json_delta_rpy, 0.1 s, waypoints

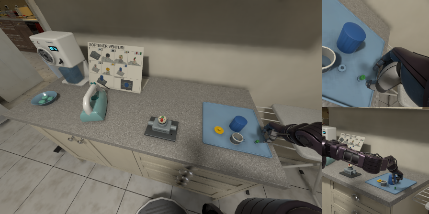R 286 -527 63, 0 0 -100, 83 -56 0, 14, tips 12 21 104, 13 59 105, 5 36 62, -8 34 55, -18 33 50. Base. Camera 128 -21 530, 68 -15 -72, -21 -98 0

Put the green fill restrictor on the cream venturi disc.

{"arm": {"position": {"x": 4.0, "y": 1.7, "z": -26.8}, "rotation": {"roll": 0.0, "pitch": -0.1, "yaw": 0.0}, "thumb": {"thumb_x": -0.2, "thumb_y": -0.2, "thumb_z": 0.0}, "index": {"index_x": -0.4, "index_y": 0.2, "index_z": -0.2}, "middle": {"middle_x": -0.1, "middle_y": 0.0, "middle_z": -0.1}, "ring": {"ring_x": 0.0, "ring_y": 0.1, "ring_z": 0.1}, "little": {"little_x": 0.3, "little_y": 0.8, "little_z": -0.3}}, "base": {"forward": 0.6, "left": 0.3, "turn_left": 0.0}}
